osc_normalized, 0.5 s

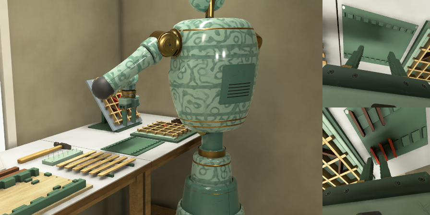R 429 -177 61, 0 0 -100, 26 -97 0, 16. L 272 286 113, 0 0 -100, 47 -88 0, 60. Base. Camera -1448 1177 569, 83 -52 -20, -53 -85 0

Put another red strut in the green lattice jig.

[0.100, -0.259, -0.084, 0.000, -0.003, 0.323, 0.71, 0.000, 0.000, 0.000, 0.000, 0.000, 0.000, -0.10, 0.000, 0.000, 0.000]
